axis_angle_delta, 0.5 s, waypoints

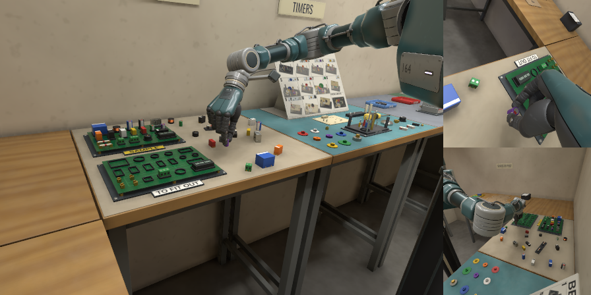R 456 -142 911, -1 0 -100, 37 93 0, 1, tips 15 35 124, 16 59 125, 6 44 64, -10 41 57, -21 41 52. Base. Camera 398 572 1178, 9 -92 -38, -99 -12 5

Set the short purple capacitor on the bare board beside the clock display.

position: 4.8 1.6 0.0; rotation: 0.00 -0.01 -1.00 47.9; gripper: 0.0; thumb: 0.1 0.9 -0.2; index: 0.1 -0.8 -0.3; middle: 0.0 0.1 -0.1; ring: 0.0 0.2 -0.1; little: 0.0 0.1 -0.1
base: 0.0 0.0 0.0
